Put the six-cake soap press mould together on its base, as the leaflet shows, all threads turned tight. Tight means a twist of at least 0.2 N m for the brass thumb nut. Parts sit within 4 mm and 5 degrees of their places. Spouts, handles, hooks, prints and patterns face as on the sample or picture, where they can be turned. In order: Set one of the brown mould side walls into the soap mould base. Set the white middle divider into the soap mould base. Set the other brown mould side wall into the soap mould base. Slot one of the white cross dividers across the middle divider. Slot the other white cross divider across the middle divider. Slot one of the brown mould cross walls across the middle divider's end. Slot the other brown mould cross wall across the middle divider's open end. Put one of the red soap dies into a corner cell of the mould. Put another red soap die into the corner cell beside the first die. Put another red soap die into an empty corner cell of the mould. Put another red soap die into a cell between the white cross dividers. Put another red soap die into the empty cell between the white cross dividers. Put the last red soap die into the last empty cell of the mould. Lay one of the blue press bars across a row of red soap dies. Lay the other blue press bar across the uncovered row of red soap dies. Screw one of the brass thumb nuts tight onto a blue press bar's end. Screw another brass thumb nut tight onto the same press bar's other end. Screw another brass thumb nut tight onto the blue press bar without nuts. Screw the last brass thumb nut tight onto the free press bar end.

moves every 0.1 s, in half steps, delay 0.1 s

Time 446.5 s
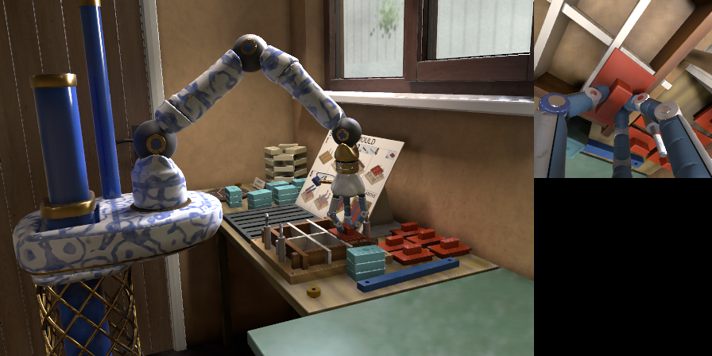C512 R551596547503600506588495547014t500474647i503507646m489505644e490482564

Rt500498500i502500500m499500500
Ri502500500m498501500
Rt500499499i503501500m497501500
Rt500495499i508503500m492504500
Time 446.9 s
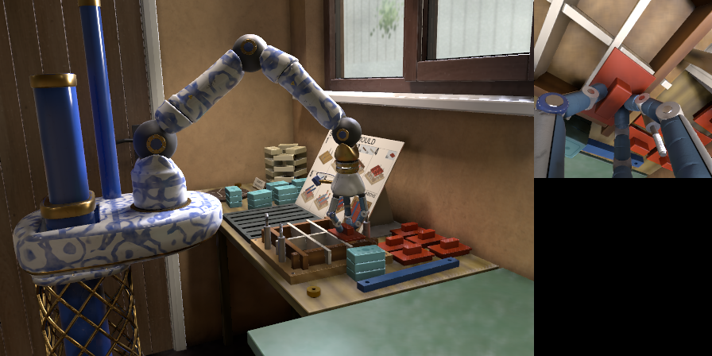C512 R551596547503600506588495547018t500471647i505507646m487506644e490482564

Rt500492499i517507500m490506501
Rt500495500i518507501m491507502
Rt500500501m494505502
Rt500504501i507502501
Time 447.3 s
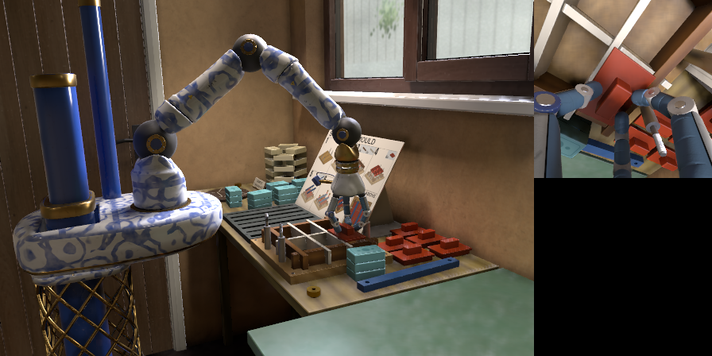C512 R551596547503600506588495547041t500464646i520513646m478512645e490482564

Rt500505500m498502501
R499498498t500505500
R500496500
R500496500t500502500
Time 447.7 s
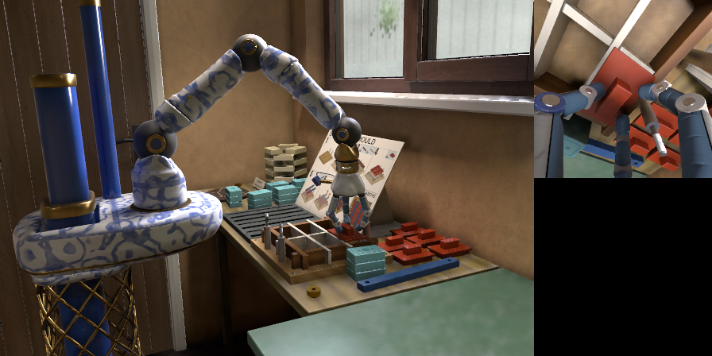C512 R551596547503600506588495547041t500470647i524514647m476514646e490482564

hold
hold
R500488500e496498509
R500476500
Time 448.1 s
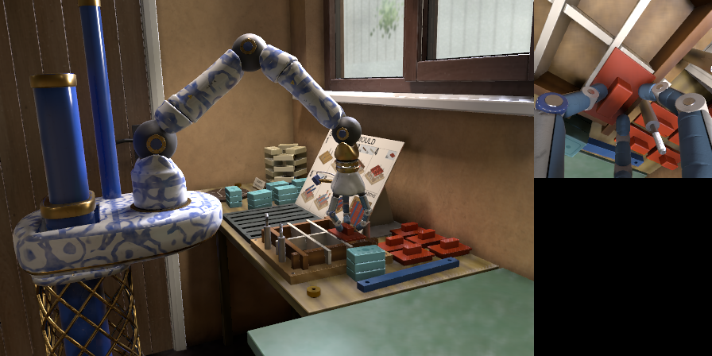C512 R551595547503600506588495547041t500471647i524514647m475514647e489481565

R504456502498502501500
R513442502497504502500t500504500i497498500m502499500
R530442503497504502500t500504499i497498499m503498499
R551454507497506502500t500508497i491495497m508495497
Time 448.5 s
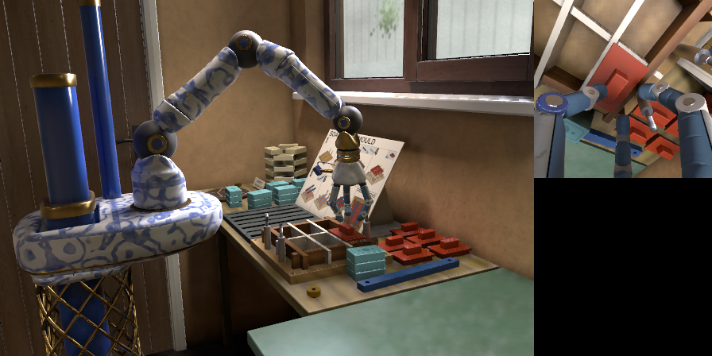C512 R553585547502600504589496545038t500473647i523514647m476514646e487479566

R573474510497506502500t500502500i499499500m501499500
R590492512497506502500t500505498i495497498m505497498
R589516510497506502500t500498501i503501501m498501501
R580536509i502501501m499501501
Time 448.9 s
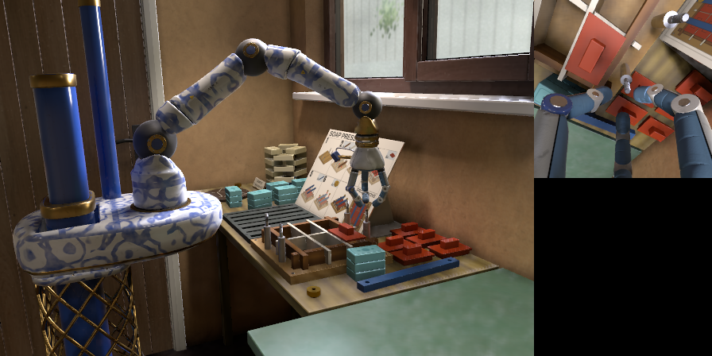C512 R568581549500600502591499541027t500479645i518511645m481511645e496491566

R560554507499504498500
R540566504m499501501
R523564503499502498500
R511554503
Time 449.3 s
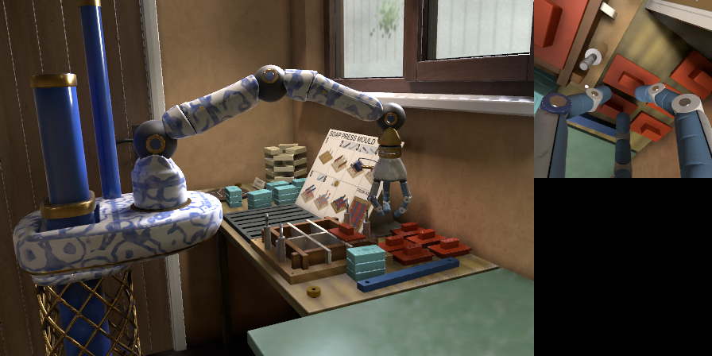C512 R580592550499600500592500539032t500476646i521512646m479512646e504506564

R503536501
R500522500
R500510500
hold
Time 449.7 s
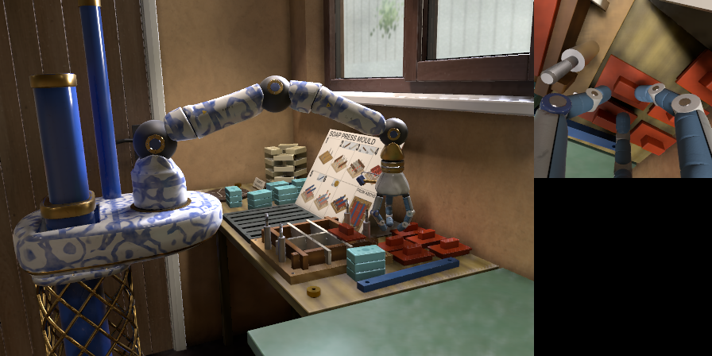C512 R580599550500600500592500539032t500476646i521512646m479512646e505509564

hold
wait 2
R500512500
R500524500
R502530499
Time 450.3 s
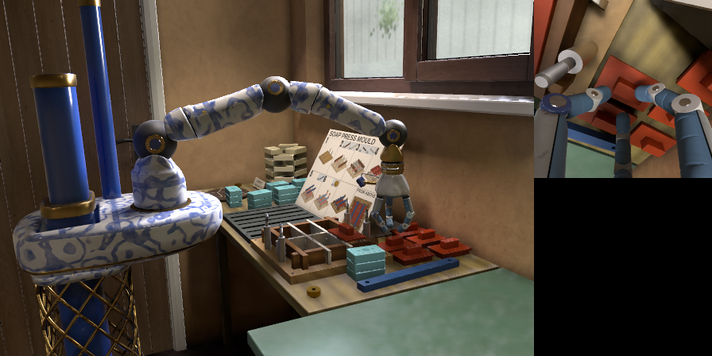C512 R580601550500600500592500539032t500476646i521512646m479512646e506511564

R500530500
R499528498
R499522498
R500512500
